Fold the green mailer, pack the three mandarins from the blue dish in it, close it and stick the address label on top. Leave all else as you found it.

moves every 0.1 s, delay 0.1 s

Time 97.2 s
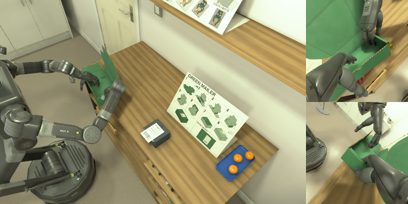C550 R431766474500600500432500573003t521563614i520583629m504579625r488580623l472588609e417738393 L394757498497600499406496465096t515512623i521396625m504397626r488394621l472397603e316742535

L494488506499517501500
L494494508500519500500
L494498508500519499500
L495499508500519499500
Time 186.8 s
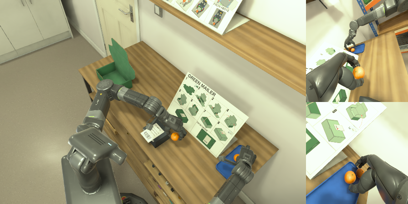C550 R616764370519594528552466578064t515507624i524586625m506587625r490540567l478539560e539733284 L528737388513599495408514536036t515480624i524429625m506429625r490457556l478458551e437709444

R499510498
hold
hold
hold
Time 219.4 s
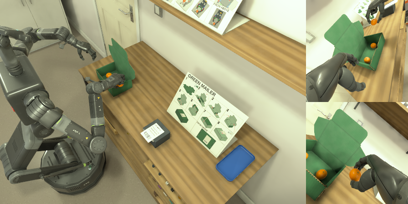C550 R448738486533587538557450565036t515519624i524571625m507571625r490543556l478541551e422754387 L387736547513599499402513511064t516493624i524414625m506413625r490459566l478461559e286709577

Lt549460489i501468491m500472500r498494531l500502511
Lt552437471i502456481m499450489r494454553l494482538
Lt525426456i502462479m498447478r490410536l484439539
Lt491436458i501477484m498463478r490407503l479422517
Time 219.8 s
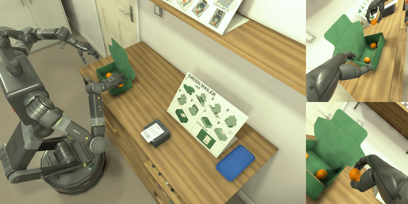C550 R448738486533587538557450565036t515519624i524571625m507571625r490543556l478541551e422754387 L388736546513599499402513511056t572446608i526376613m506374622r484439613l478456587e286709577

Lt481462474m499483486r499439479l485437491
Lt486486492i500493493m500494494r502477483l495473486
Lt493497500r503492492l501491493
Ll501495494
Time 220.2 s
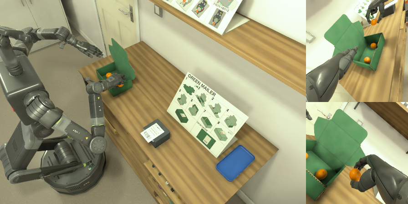C550 R448738486533587538557450565036t515519624i524571625m507571625r490543556l478541551e422754387 L388736546513599499402513511029t558397574i526358598m504347602r482357599l459381590e286709577

Le502512499
Lr500499499e505521497
Ll500501501e507525496
Ll500498497e508524496
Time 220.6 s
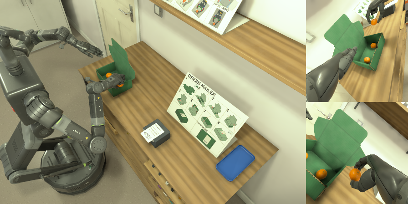C550 R448738486533587538557450565036t515519624i524571625m507571625r490543556l478541551e422754387 L388736546513599499402514511029t555396575i526357597m504346602r482355598l460380588e287713576

Le510526495
L500499499e511527493
Le513529491
Le513527491
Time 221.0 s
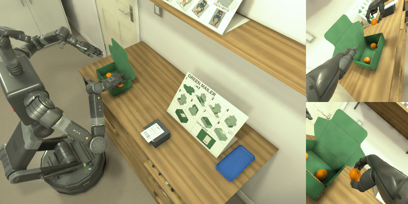C550 R448738486533587538557450565036t515519624i524571625m507571625r490543556l478541551e422754387 L388736546514599499402514511029t555396575i526357597m504346602r482355597l461380589e290724574

hold
hold
hold
hold
R495499508497498502500
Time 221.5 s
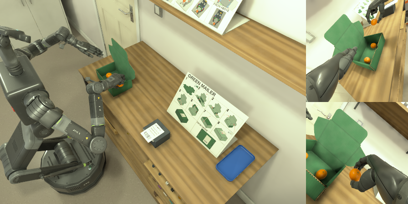C550 R448738486533587538557450565036t515519624i524571625m507571625r490543556l478541551e422754387 L388736546513599499402513511029t555396575i526357597m504346602r482355597l461380589e293730572

R491500519494495504500
R486500533490493506500
R482501541487491508500
R479500546486489509500
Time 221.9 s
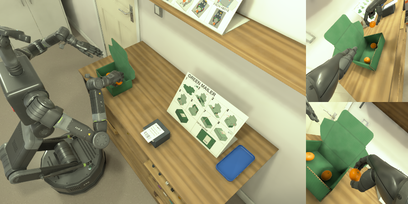C550 R445739493526591533555458572036t515519624i524571625m507571625r490543556l478541551e426753397 L388736546513599499402513511029t555396575i526357597m504346602r482355597l461380589e293730572

R479500546486489509500
R479501545486489508500
R480504543487490508500
R483512535489492507500
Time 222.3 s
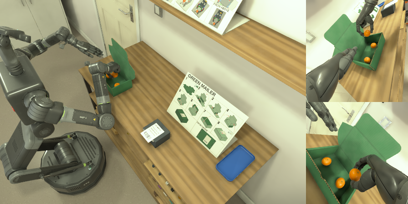C550 R436740512511598516547481586036t515519624i524571625m507571625r490543556l478541551e430746422 L388737547513599499401513511029t555396575i526357597m504346602r482355597l461380589e293730572

R487521527492494505500
R492534516496496503500
R496542507498498502500
R498544501
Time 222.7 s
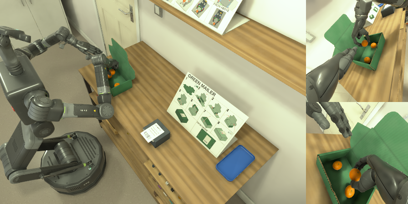C550 R430748523502600504539496592036t515519624i524571626m507571625r490543556l478541551e427744434 L388737547513599499402513511029t555396575i526357597m504346602r482355597l461380589e293730572

R500538499
R500530498
R500521498
R500513499
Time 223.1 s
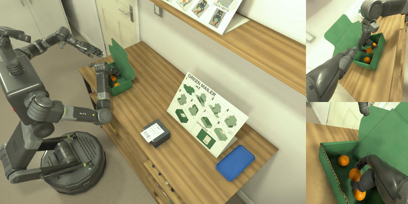C550 R429766524501600503539497592036t515519624i524571626m507571625r490543556l478541551e423752429 L388736546513599499402513511029t555396575i526357597m504346602r482355597l461380589e293730572

R500508499
R500503499
hold
hold
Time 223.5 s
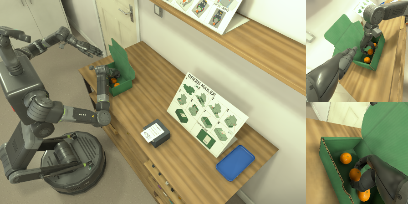C550 R429769524501600503539497592036t515519624i524571625m507571625r490543556l478541551e422753428 L388736546513599499402513511029t555396575i526357597m504346602r482355597l461380589e293730572

Rt501505499i500497499m499497499
R500499498t500499500i500499500m500499500
R500498498i500501500m500501500
R500494498t500499500i500502500m501502500
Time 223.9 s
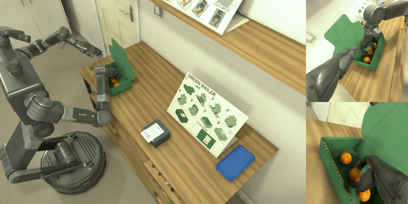C550 R429769524501600503539497592038t515518624i524571625m506571625r490543556l478541551e422753428 L388737547513599499402513511029t555396575i526357597m504346602r482355597l461380589e293730572

R499475498t500499500i500503500m500503500
R497455496t500498500i500503500m500503500
R498447493t500492500i500509500m500509500r500498504l500500502
R502452487t500489500i500513500m500513500l500499503
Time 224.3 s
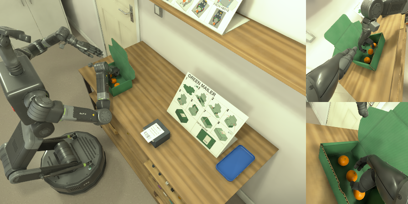C550 R429760523501600503539497592042t515517624i524574625m507574626r490543556l478541551e424749430 L388736546513599499402513511029t555396575i526357597m504346602r482355597l461380589e293730572

R509462478t500492500r500498507l501498506
R517474468r500500504
R523485458r500500504l500500503
R527491453r500500502l500500502e513497458
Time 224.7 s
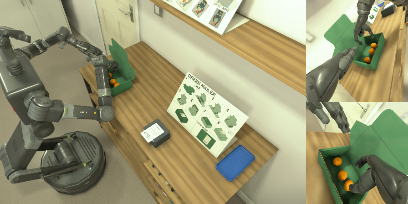C550 R432744516502600503539497592064t514507624i524586625m507586626r490541562l479539556e429744429 L388737547513599499402513511029t555396575i526357597m504346602r482355597l461380589e293730572

R529494450r500500502l500500502
R529494450r500500502
R527494454501501501500
R525494460502502502500r500499501l501500501
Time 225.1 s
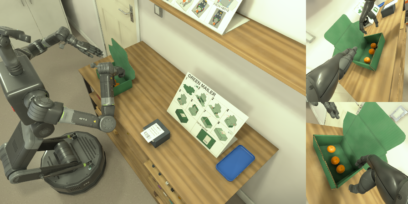C550 R444741496502600503539496592065t514507624i524587625m507587625r490541565l478539559e434742411 L388736546513599499402513511029t555396575i526357597m504346602r482355597l461380589e293730572

R521494468505505504500r500499501
R517494476507508505500
R514494485509510507500
R511494491510512508500
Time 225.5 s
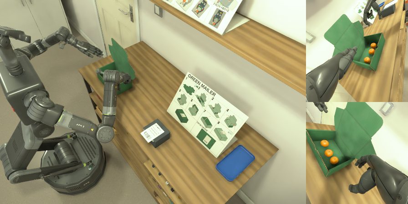C550 R453739483497599510545492589065t514507624i524587625m507587625r490540566l479539560e433743397 L388736546513599499402513511029t555396575i526357597m504346602r482355597l461380589e293730572

R510494494511513509500
R509494495512514509500 L500498499
R509494495512514509500 L503493497499500497500
R508494495513514509500 L507487495498499493500
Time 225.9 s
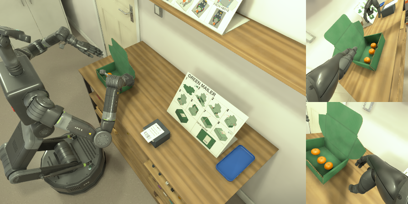C550 R457737481488596526561486578065t514507624i524587625m507587625r490540566l479539560e430746393 L388736546513599499402513511029t555396575i526357597m504346602r482355597l461380589e293730572

R508494495512513509500 L513479493497499488500
R508494495512513509500 L518473491496498484500
R508494496512513509500 L522469490495498483500
R508495496512513509500 L523470489495498483500
